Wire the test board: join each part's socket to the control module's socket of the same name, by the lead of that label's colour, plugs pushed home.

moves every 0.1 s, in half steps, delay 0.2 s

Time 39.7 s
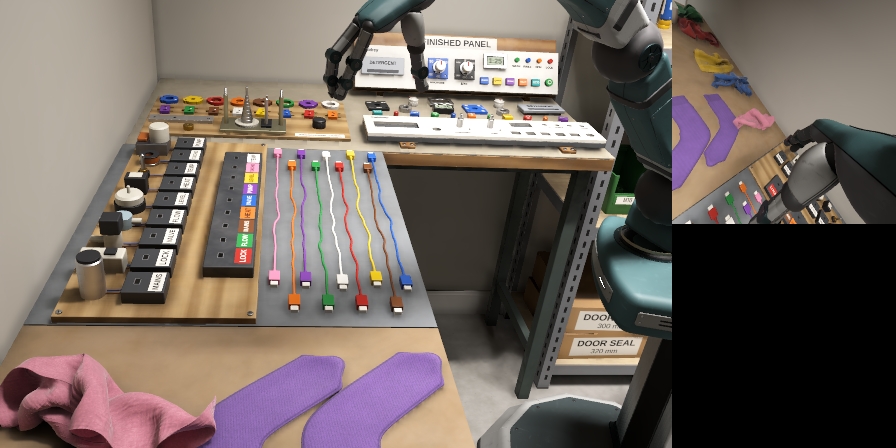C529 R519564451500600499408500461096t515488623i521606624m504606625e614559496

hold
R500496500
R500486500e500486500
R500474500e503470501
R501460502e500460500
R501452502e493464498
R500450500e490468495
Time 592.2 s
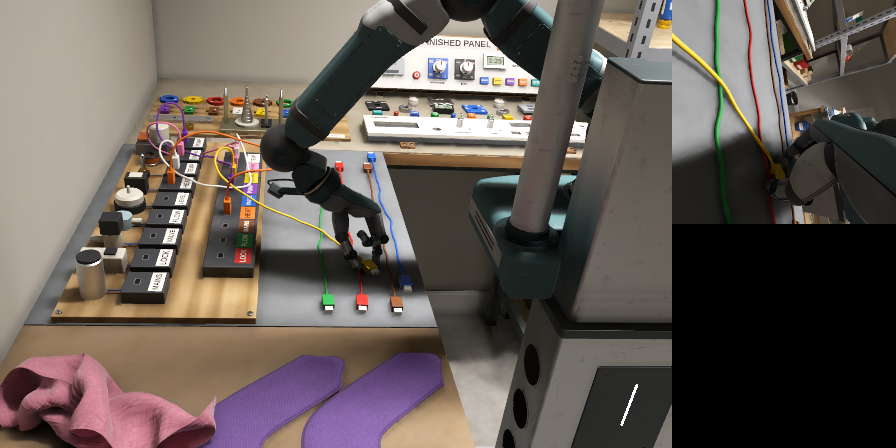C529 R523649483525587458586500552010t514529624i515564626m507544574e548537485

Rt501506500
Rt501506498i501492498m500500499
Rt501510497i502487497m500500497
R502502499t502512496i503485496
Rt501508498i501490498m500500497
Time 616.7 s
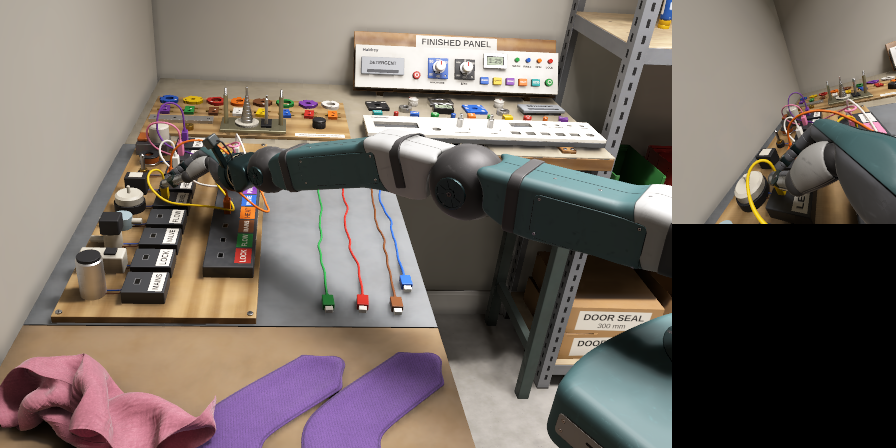C529 R433635520413548497495497600000t517537625i516555626m506544571e549591440

R501498502t499492500m500500501
R501494502t500497500
Ri500501500
hold
Rt500501500
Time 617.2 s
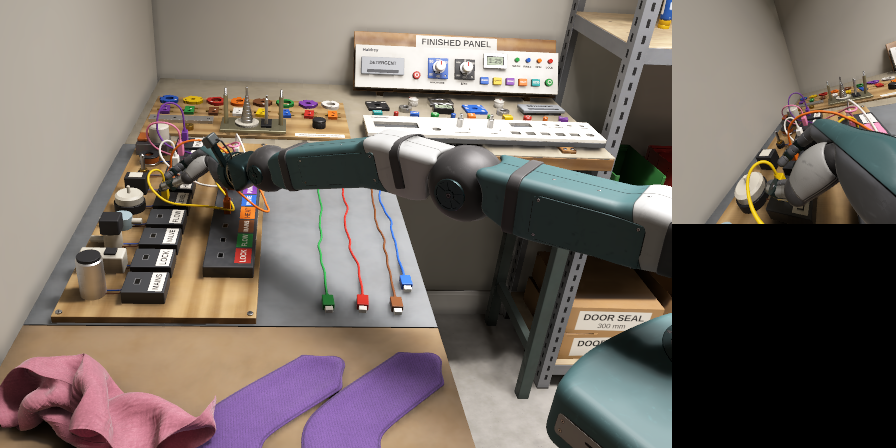C529 R433635520413549497495497600013t515527625i515566626m506544574e549591440

hold
R502500499t500499500i500502500
R506496500
R511488500i500501500
R520480501500502500500
R532472501
R554460502500504500500
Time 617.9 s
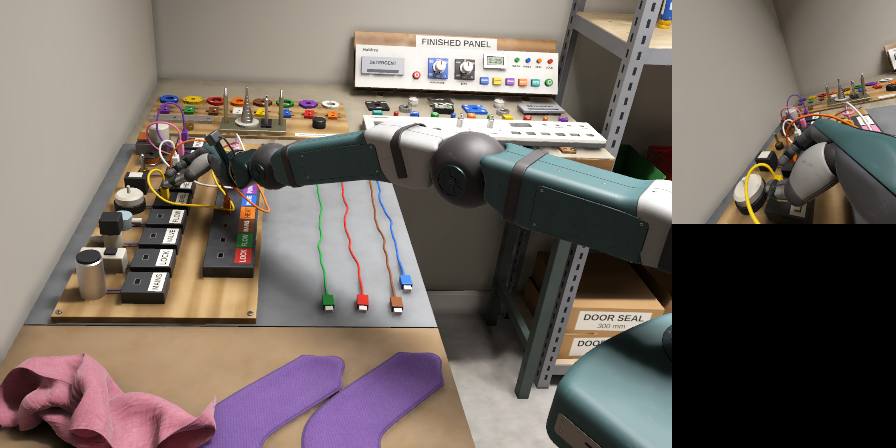C529 R434634520413549498495496600014t515526625i515567626m506544574e549586440

R575452500500506500500
R595446497500508500500
R609444494499510498500
R616442491499510498500
R617444489497510499500
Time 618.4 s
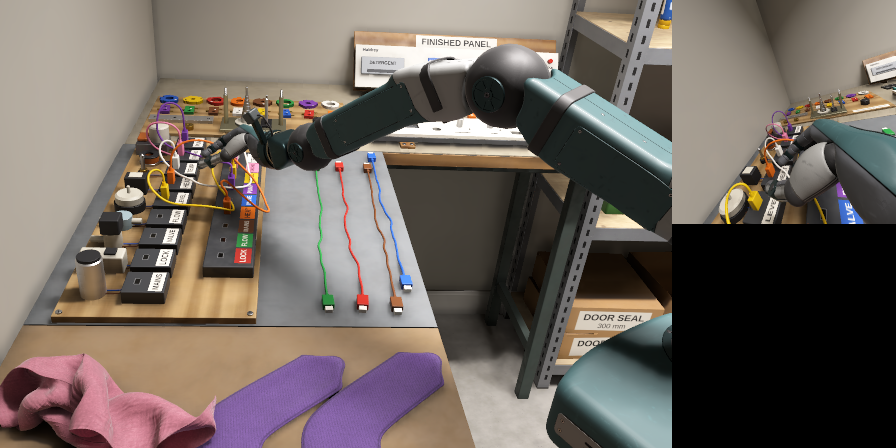C529 R457620520412548504502496600014t515526625i515567625m506544574e559552439

R617446483493512498500
R607452467486510497500
R577468431469508490500
R544484399452506486500
R520494380446506481500
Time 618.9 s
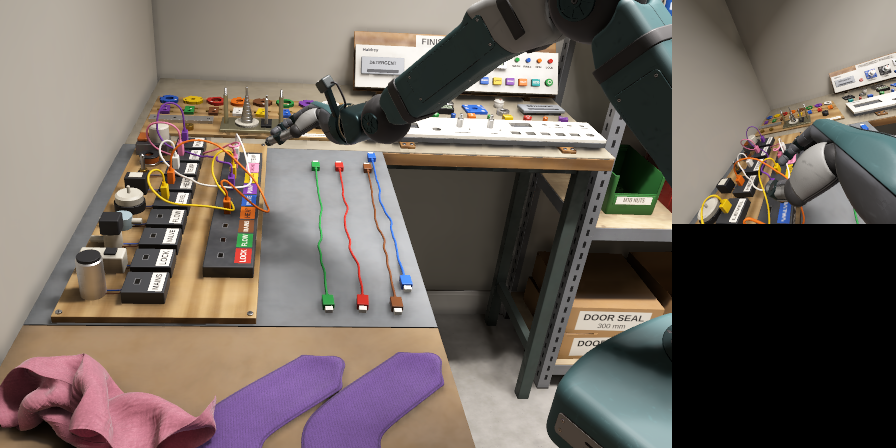C529 R485608511414551506512508599014t515526625i515567625m506544574e575526429

R509500375445506478500
R506502372444506474500
R504502371447508471500
R503504369450508467500
R503504369453510464500
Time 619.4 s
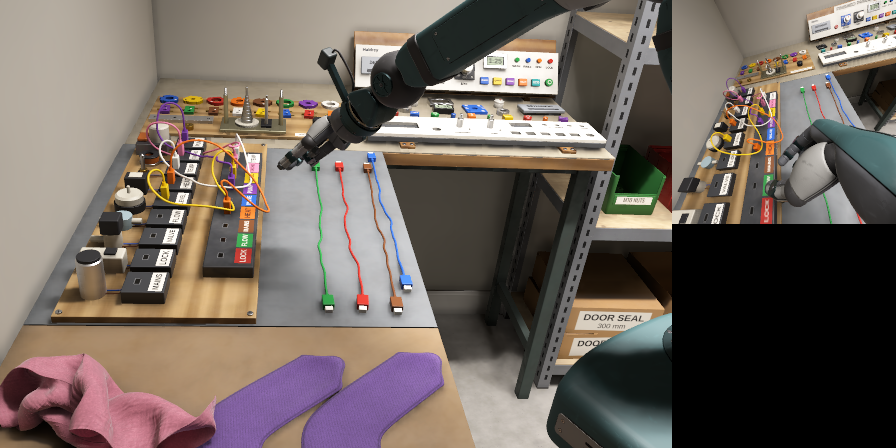C529 R490608478425564483524550583014t515526625i515567625m506544574e582515414

R502502367458510460500
R500500368463508456500
R500500368466508453500
R500502368471508451500
R502504365477506449500
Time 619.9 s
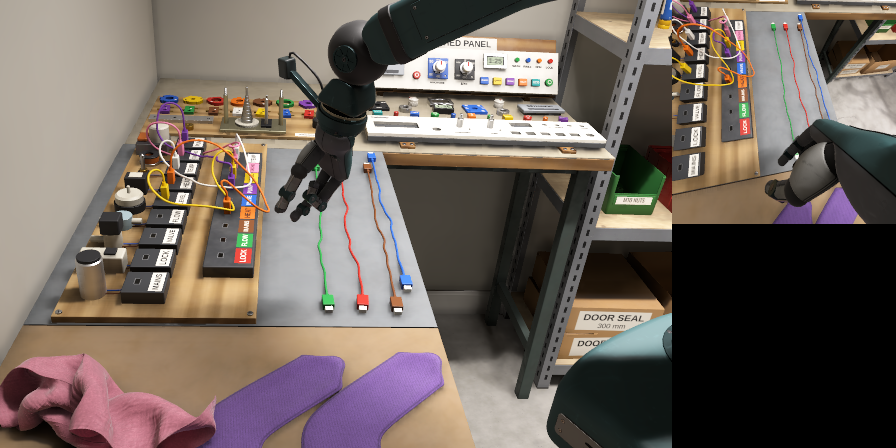C529 R492609447445576464549563560014t515526625i515567625m506544574e580513407

R502502367484504446500
R502502371490502444500
R502504371496500442500
R502504371502498442500
R501504376507496444500
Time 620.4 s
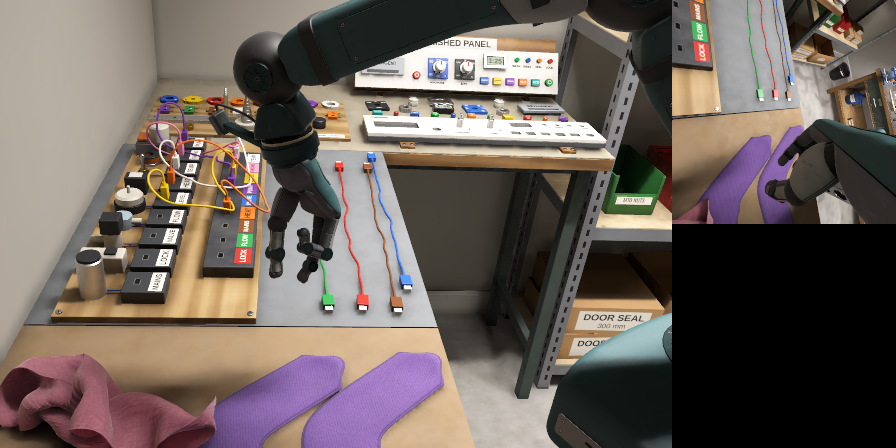C529 R495610407487588454580536548014t515526625i515567625m506544574e563522398

R502504395511494453500
R502504418510494464500
R501502457507496478500
R500502489
hold
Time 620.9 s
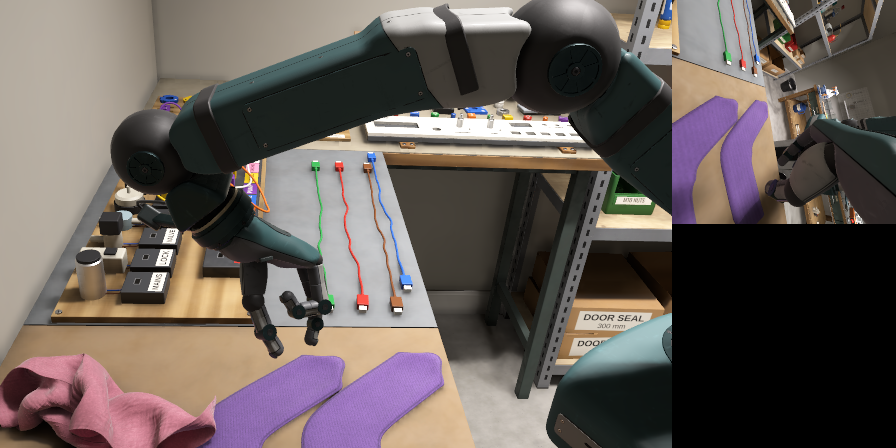C529 R496611382522590463585501552014t515526625i515567625m506544574e548536386

hold
hold
hold
hold
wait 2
B500500497
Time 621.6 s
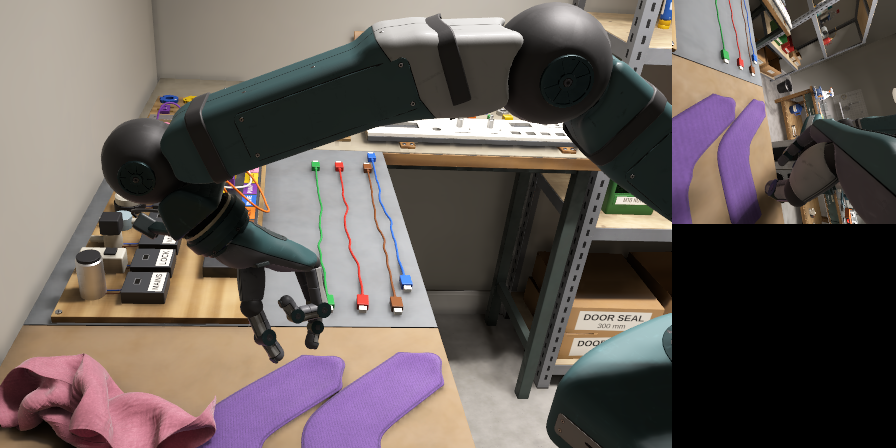C529 R497611382523590462585500552014t515526625i515567625m506544574e548537386

B500500486
B500500471
R500500504 B500500455
B500500444
R501498504500502500500 B500500435
R501498504 B500500430
